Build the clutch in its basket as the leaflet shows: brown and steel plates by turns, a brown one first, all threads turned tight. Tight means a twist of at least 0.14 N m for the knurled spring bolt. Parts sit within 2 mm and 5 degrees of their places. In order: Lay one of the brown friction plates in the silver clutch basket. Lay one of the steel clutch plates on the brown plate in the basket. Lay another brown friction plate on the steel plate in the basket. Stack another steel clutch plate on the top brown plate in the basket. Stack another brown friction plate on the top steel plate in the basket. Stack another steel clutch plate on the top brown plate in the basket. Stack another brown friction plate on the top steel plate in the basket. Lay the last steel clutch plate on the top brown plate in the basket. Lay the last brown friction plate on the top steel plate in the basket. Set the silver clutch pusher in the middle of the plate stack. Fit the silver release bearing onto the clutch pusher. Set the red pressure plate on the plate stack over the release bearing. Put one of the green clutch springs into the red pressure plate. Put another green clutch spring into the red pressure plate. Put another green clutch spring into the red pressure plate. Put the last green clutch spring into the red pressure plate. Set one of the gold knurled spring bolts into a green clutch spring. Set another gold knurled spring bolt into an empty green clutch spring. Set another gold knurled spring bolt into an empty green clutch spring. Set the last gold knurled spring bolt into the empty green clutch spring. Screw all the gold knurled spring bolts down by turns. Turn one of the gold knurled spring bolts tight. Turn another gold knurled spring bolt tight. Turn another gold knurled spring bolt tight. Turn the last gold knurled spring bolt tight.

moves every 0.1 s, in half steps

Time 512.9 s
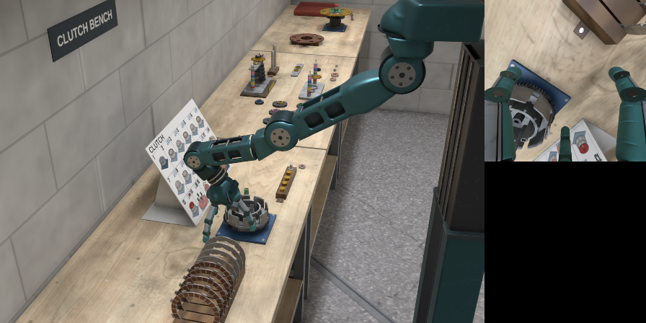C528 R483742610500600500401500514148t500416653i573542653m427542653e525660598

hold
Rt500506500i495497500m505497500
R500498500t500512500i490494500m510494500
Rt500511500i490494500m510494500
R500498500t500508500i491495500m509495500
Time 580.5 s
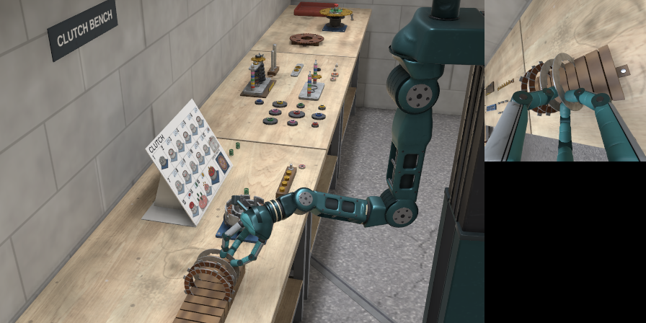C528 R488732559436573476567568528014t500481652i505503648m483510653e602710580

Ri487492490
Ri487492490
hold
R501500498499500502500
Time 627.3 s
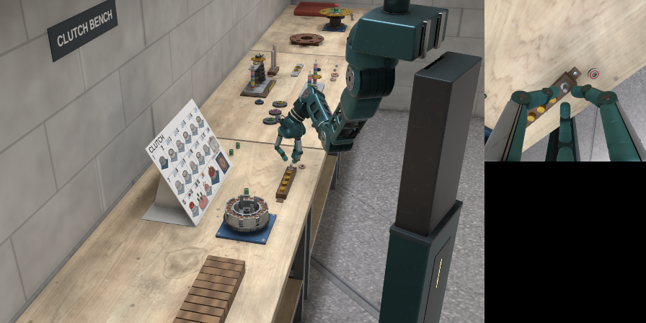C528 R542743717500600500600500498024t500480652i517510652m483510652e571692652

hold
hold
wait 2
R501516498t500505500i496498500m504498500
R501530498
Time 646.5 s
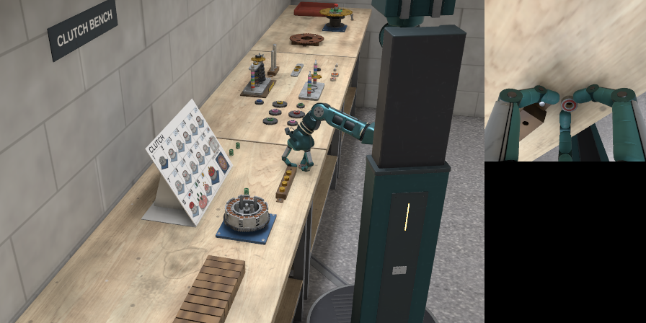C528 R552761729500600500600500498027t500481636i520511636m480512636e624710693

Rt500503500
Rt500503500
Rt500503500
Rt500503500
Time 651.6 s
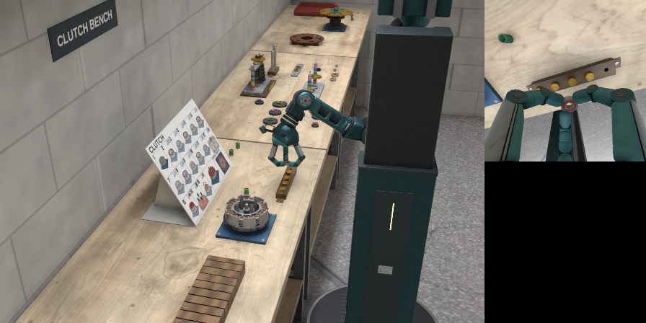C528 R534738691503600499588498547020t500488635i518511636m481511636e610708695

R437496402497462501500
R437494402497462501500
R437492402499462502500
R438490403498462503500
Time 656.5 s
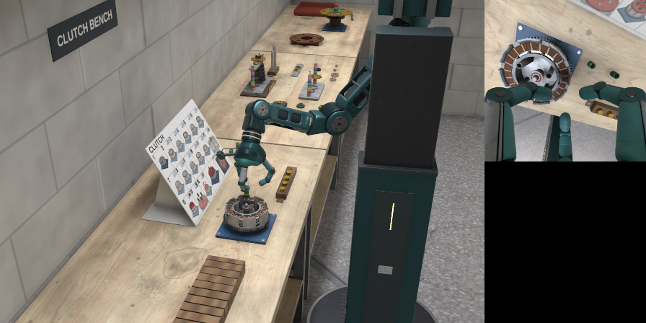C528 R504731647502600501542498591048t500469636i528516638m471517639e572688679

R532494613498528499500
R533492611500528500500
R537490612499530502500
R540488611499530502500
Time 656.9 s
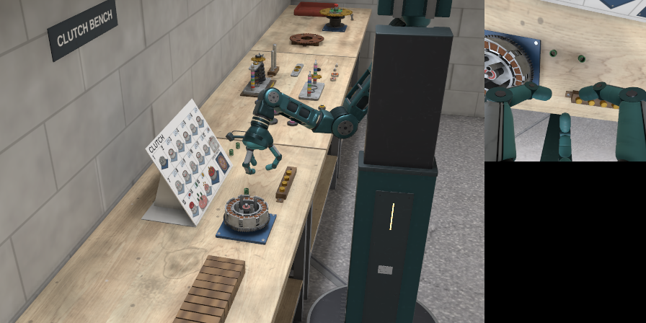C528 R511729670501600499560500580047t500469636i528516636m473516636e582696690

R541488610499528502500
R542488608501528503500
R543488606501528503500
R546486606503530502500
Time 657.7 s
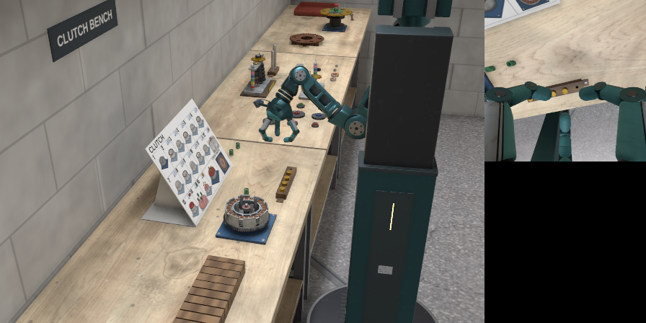C528 R531723717495600500588505546047t500469636i528516636m473516636e599704704

R555486604502532504500
R556486602502532504500
R557486601504532505500
R557486601504532505500
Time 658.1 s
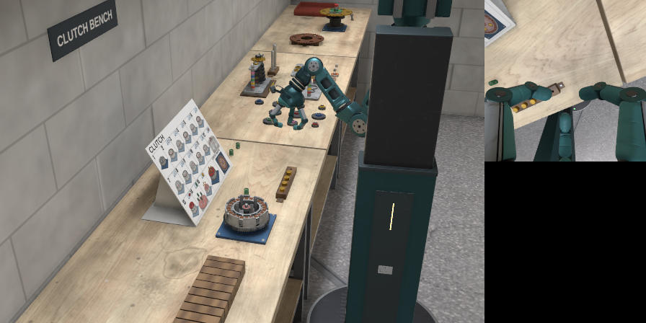C528 R541721735491600502596508528047t500469636i528516636m473516636e605705709

R557488601504532505500
R556488602504532505500
R556488602506532506500
R556488602506532506500
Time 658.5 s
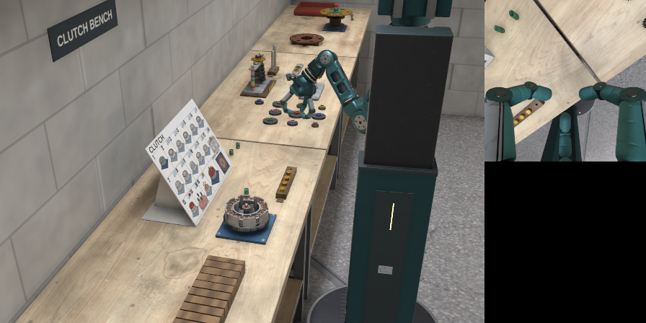C528 R554718759488599507599512503047t500469636i528516636m473516636e609705715

R557490601506532506500
R557490601506532506500
R556490602506530506500
R556490602506530506500
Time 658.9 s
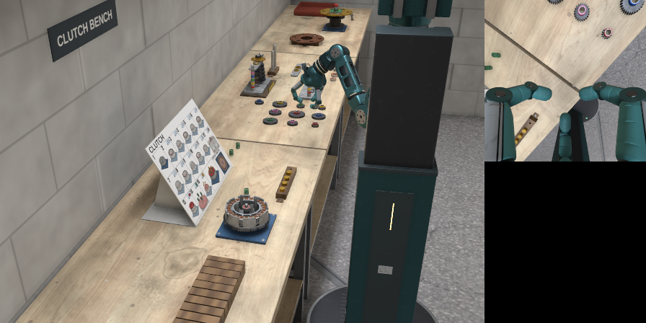C528 R565716780485598513597517482047t500469636i528516636m473516636e613704722

R558490602506530506500
R558490602506530506500
R558490602505528508500
R558490599505528508500
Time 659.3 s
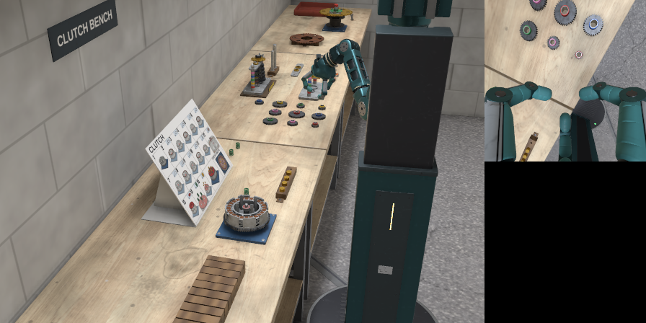C528 R577714801483597519590523463047t500469636i528516636m473516636e616700731

R561490598505528508500
R561490598506528506500
R561490598506528506500
R561488598505530508500
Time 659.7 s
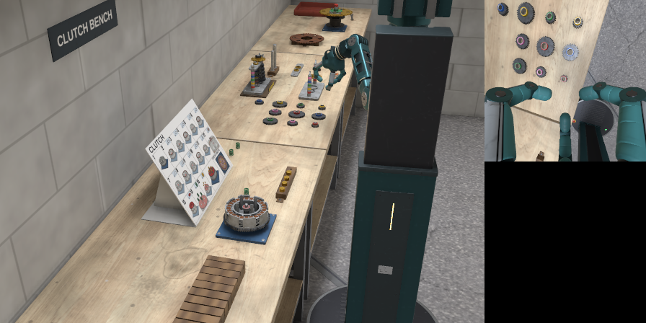C528 R589712822483595525580528446047t500469636i528516636m473516636e620696740

R561488598505530508500
R561486598505528508500
R561486598505528508500
R562484597506530506500
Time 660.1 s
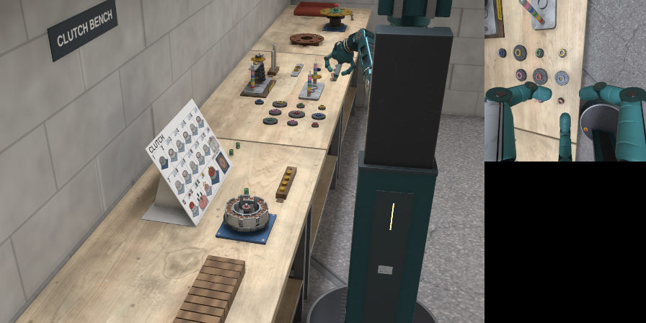C528 R601709842483594530565534432047t500469636i528516636m473516636e625688751

R562484597507530507500
R563482595507530507500
R564480593506532509500
R561476589507532507500
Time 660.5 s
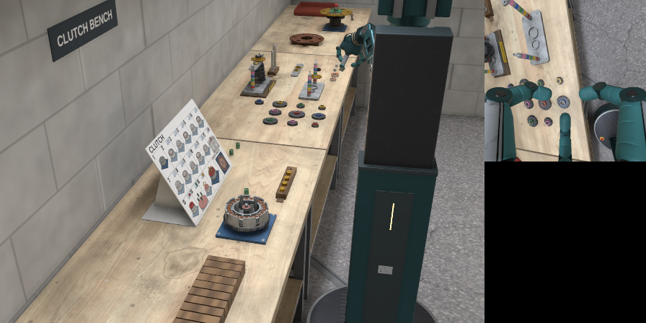C528 R613706860485592536549539422047t500469636i528516636m473516636e629676761

R559478583506530506500
R549480565507526504500
R536484544505520503500
R515492521
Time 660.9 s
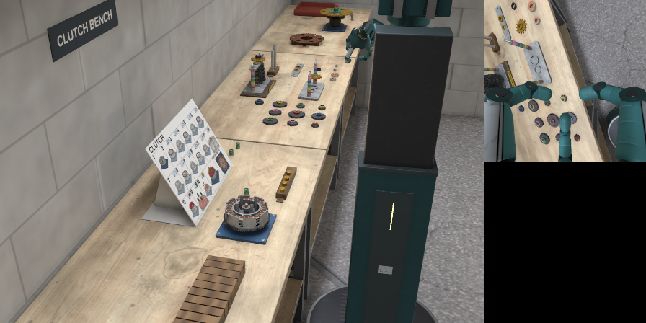C528 R624702874489590542533543416047t500469636i528516636m473516636e632664769

hold
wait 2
R500500500
hold
B500500502
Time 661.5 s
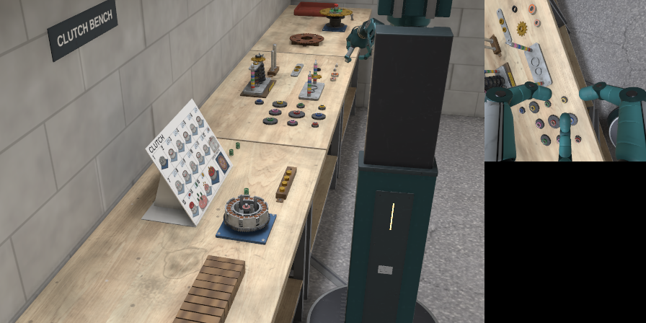C528 R624701875489590542532543416047t500469636i528516636m473516636e632663770

B500500509
B500500519
B500500530
R494500501 B500500539
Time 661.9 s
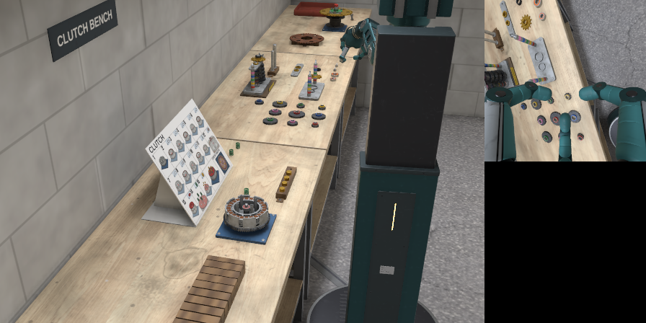C528 R618701874488590542535543417047t500469636i528516636m473516636e628663770

B500500548
R496500500 B500500556
B500500563
R497500498 B500500570
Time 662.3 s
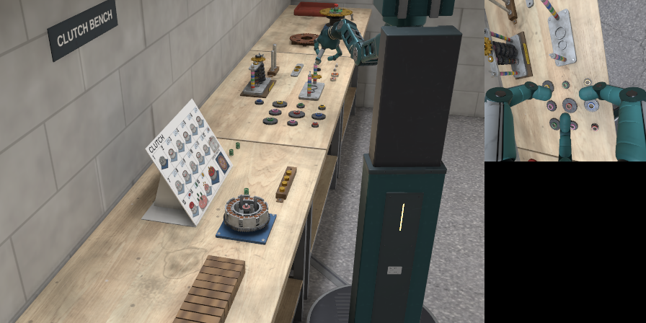C528 R584701871481590539548543424047t500469636i528516636m473516636e613663770

B500500575
B500500580
B500500583
B500500586
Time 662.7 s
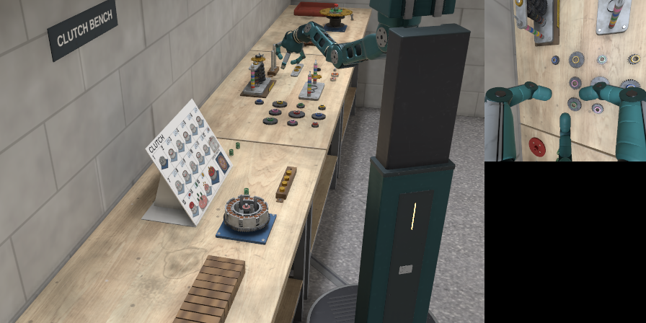C528 R541701857473590534564543436047t500469636i528516636m473516636e592663765

B500500587
B500500587
B500500585
B500500582
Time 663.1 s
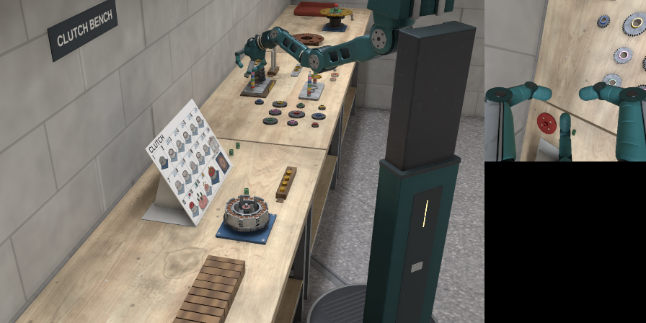C528 R499701831465590526577543454047t500469636i528516636m473516636e571663754

B500500579
B500500574
B500500568
B500500561
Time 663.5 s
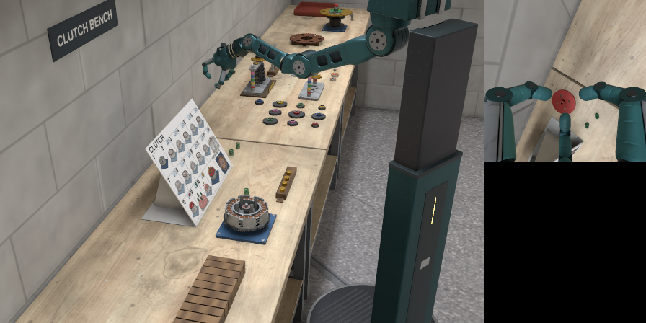C528 R469701801461590519585543471047t500469636i528516636m473516636e555663741

R502500501 B500500552
B500500543
R503500502 B500500533
B500500524
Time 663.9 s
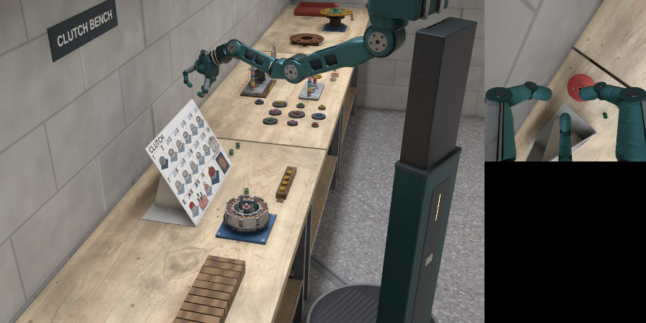C528 R453701780459590513588543483047t500469636i528516636m473516636e547663731

R502500504 B500500514
R502500504
hold
hold
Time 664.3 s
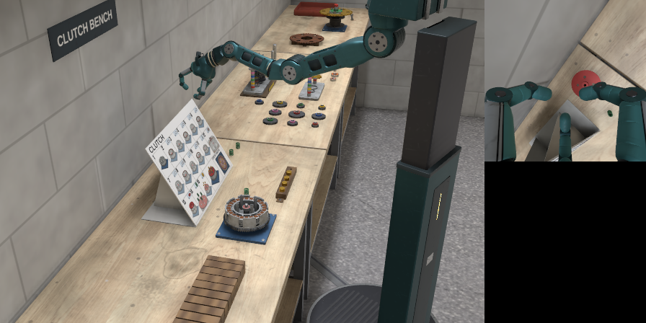C528 R451701776458590512589543485047t500469636i528516636m473516636e545663730

hold
hold
hold
R500502500
R500508500e500508500
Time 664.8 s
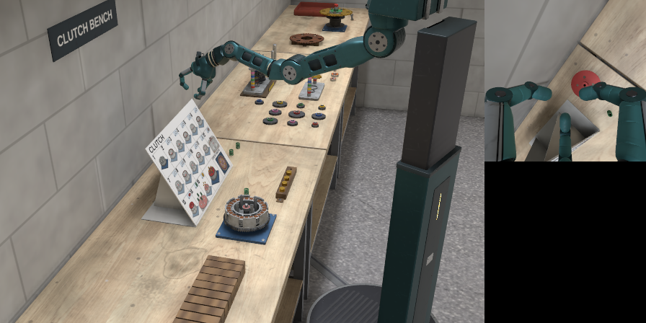C528 R451701776458590512589543485047t500469636i528516636m473516636e546663730

R500518500e500520500
R500532500e500534500
R500542500e500542500
R500550500e500546500
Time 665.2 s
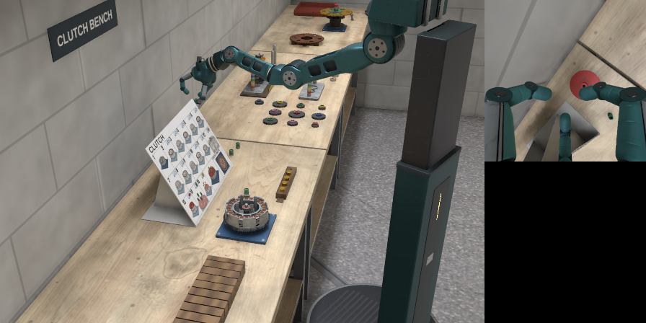C528 R451707776458590512589543485047t500469636i528516636m473516636e546669730

R500556500e500546500
R500550500e500544500
R500544500e500544500
R500542500e500544500
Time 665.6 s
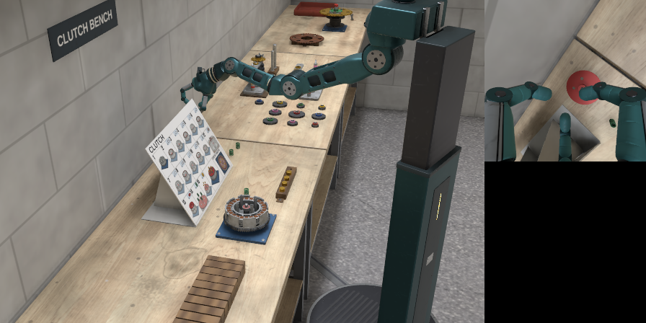C528 R451717776458590512589543485047t500469636i528516636m473516636e546678730

R500544500e500544500
R500542500e500544500
R500542500e500544500
R500544500e500544500
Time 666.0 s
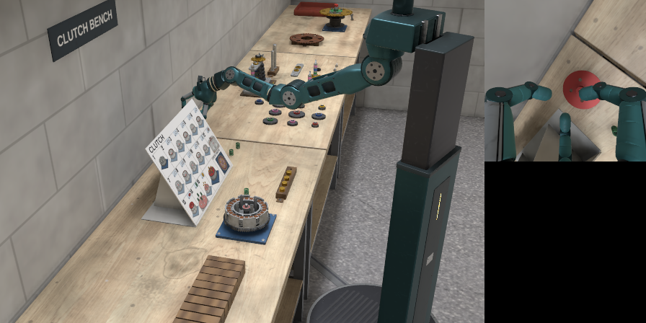C528 R451727776458590512589543485047t500469636i528516636m473516636e546687730

R500546500e500544500
R500544500e500544500
R500542500e500542500
R500540500e500540500
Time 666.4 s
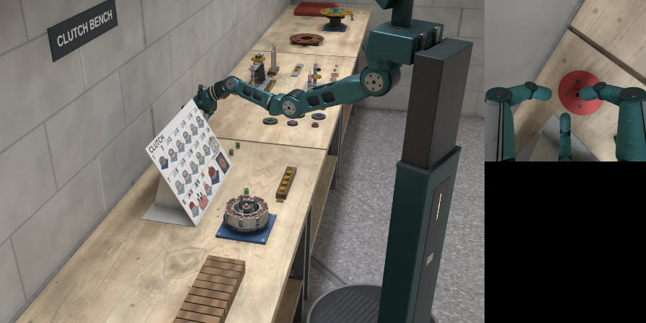C528 R451736776458590512589543485047t500469636i528516636m473516636e546696730

R500538500e500540500
R500538500e500542500
R500540500e500544500
R500542500e500544500
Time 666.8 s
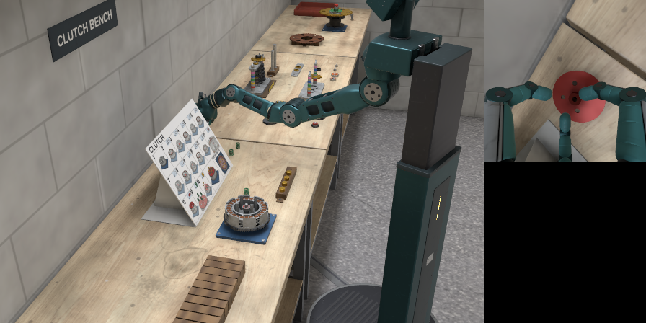C528 R451743776458590512589543485047t500469636i528516636m473516636e546705730

R500536500e500542500
R500526500e499536502
R500514500e499522502
hold
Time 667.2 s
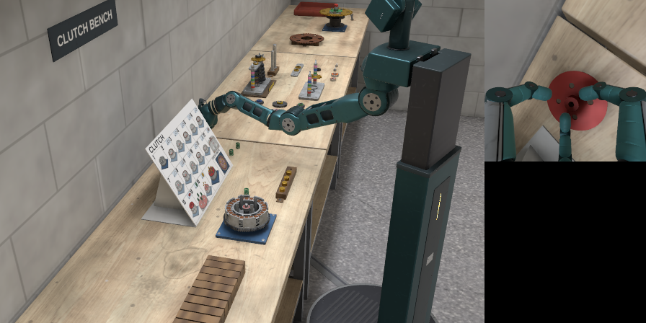C528 R451750776458590512589543485047t500469636i528516636m473516636e546712730

hold
hold
hold
hold
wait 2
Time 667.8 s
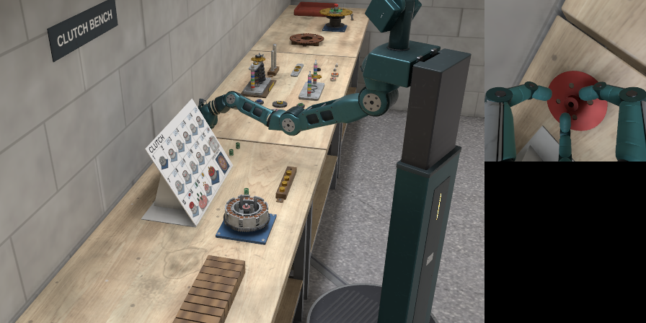C528 R451750776458590512589543485047t500469636i528516636m473516636e546712730

R502504494500506500500
R500508488500512500500
R501512484500514500500
R501510487500512500500
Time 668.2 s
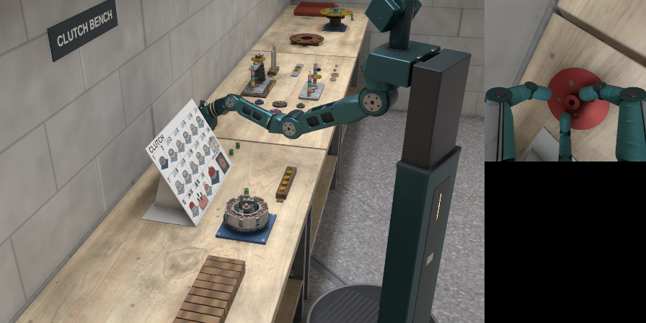C528 R451751774459590515588543479047t500469636i528516636m473516636e546715727

R500506493500508500500
hold
R500500500
hold
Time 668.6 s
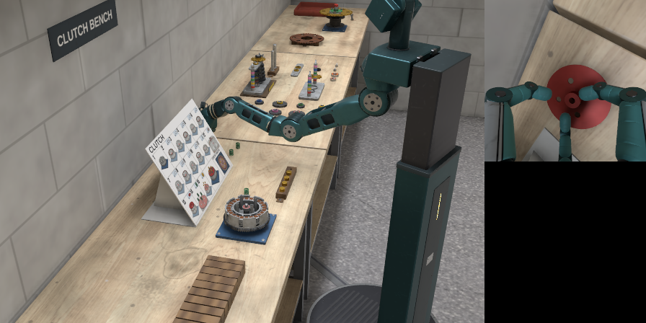C528 R451752773460590516587543476047t500469636i528516636m473516636e546717726

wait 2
R502516501t500503500i496498500m504498500
R502528501
R502532501t500503500i496498500m504498500
R498520499502500501500t500505500i496498500m504498500
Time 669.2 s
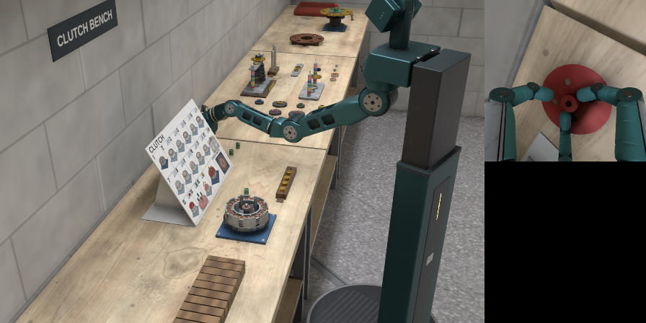C528 R452756774460590516587543476040t500472636i524514636m476514636e546717726

R501512498i496498500m504498500
Rt500504500i496498500m504498501
Rt500503500i496498500m503498501
Rt500503500i500500501m504498501
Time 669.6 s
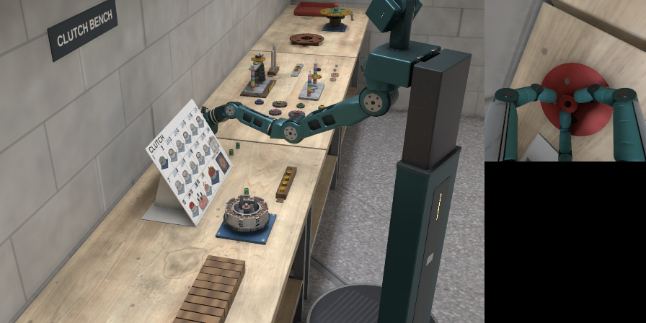C528 R452757773459590516587544476030t500477636i520512636m481511636e547718725

Rt500503500i501500500m499500500
R499506502t500504500
Rt500504500m498501500
Rt500504500
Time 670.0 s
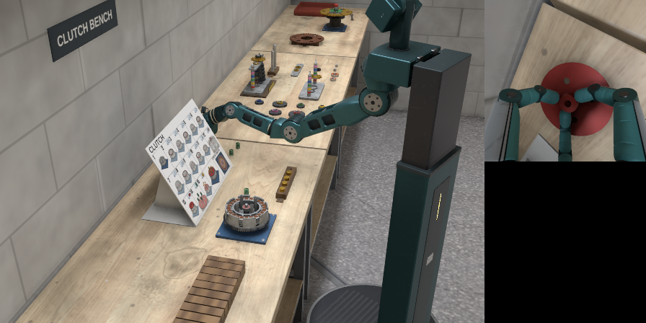C528 R451757773459590516587544476027t500481636i521512637m481511636e546718726

Rt500504500
Rt500503500
Rt500503500
Rt500503500
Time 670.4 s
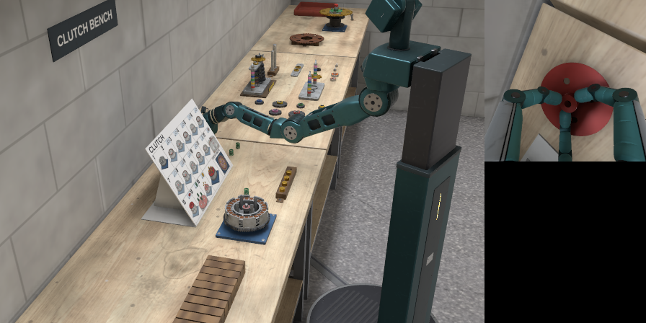C528 R451757774459590516587544476025t500485637i521512637m481511636e546718726

Rt500500499i496498498m502499499
Rt500501498i495497497m504498498
Rm505497498
Rt500502499i494497497
R500502500t500502499m506497498
R503482499t500503498i493496496m506496497
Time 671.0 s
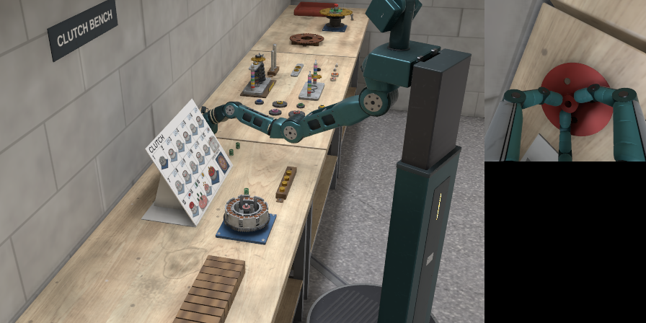C528 R451757773459590516587544476023t500486636i521512636m481511636e546718726

R510458499499498497500i492495496m507496497
R534436491496488495500t500504497i491495495m508495495
R564430482494480491500
R587436472492474490500t500505497i490494494m509495494
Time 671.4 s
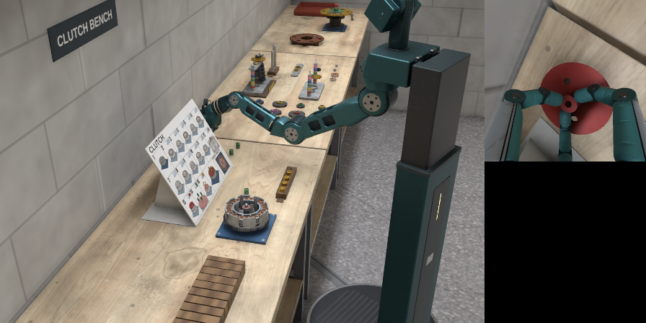C528 R458747771462592511590540482023t500486635i521512637m481511636e549720727

R591442466492470490500m510494493
R590450456494470491500t500506496i489493493
R587452446498470492500i488493492m512493492
R583458437500468493500i487493492
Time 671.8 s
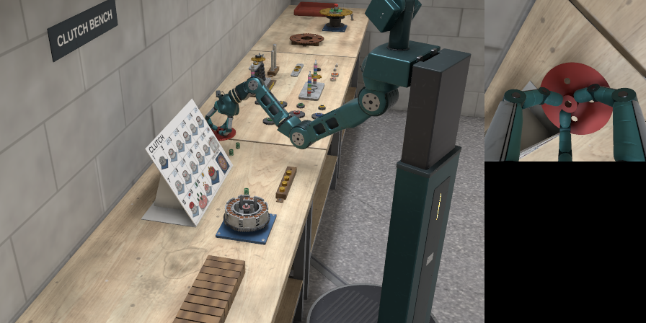C528 R476736763465594501594535499023t500486635i521512637m481511636e556726729

R578462427500468493500t500507495i487492491m513493491
R568468416500468493500i486492491m514492490
R553472406502468494500t500508495
R538478396500468496500
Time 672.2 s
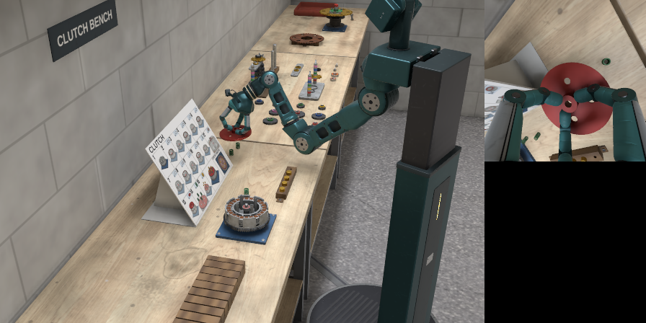C528 R490730746469595496593531520023t500486636i521512637m481511636e559731726

R525482390500468496500
R511486386500468496500
R500488386500468496500
R492490386499468497500
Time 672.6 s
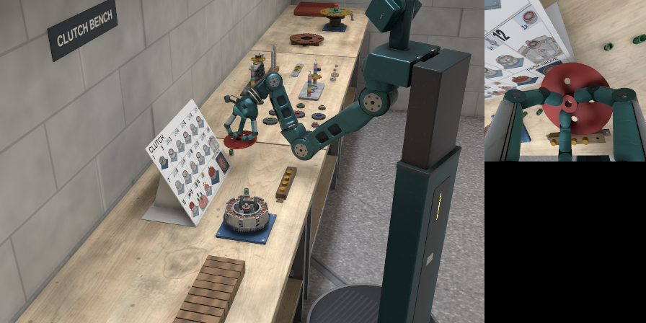C528 R494727724473596491587529540023t500487636i521512637m481511636e555732719

R490490386499470497500
R490492386498470499500
R489494388498470499500
R491496388499470497500
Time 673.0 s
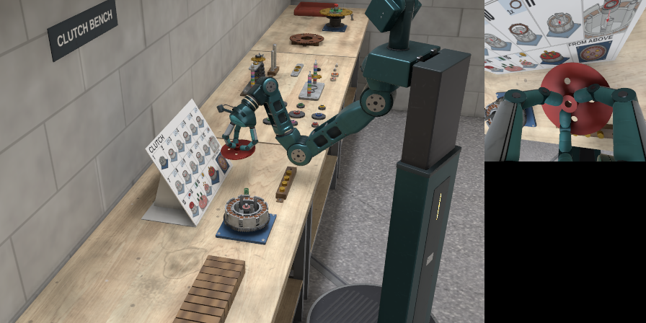C528 R492726701476596485577528558023t500487636i521512637m481511636e550732708

R491496388499472497500
R496496388499472497500
R499498387500470500500
R503498388500470500500
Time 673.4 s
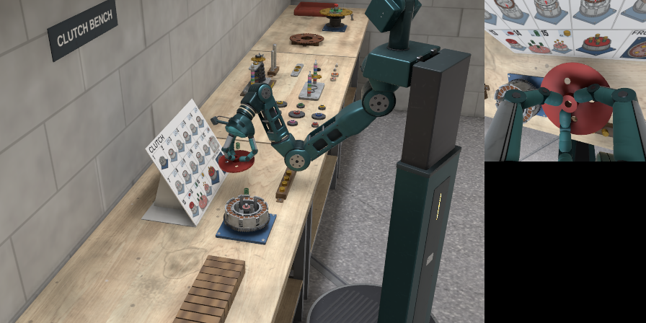C528 R491725677482597481564526572023t500487636i521512637m481511636e546731696

R507500388501470498500
R512500389501470498500
R515502388503470499500
R518504390503470499500
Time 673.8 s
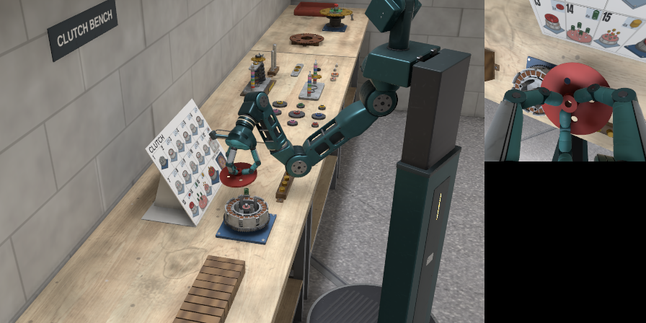C528 R493726654487597479547524585023t500487636i521512637m481511636e545730683

R524506392503470499500
R528510401502472501500m515492489
R525514416502476501500
R517522447500484500500
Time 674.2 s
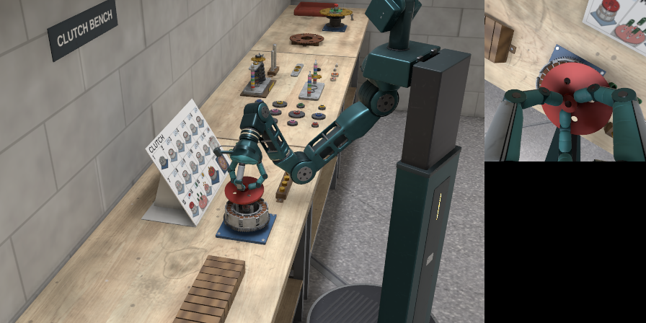C528 R499728634490597479529522593023t500487636i521512637m481511636e546729672

R510526478
R502520497
hold
R500500500500500500500
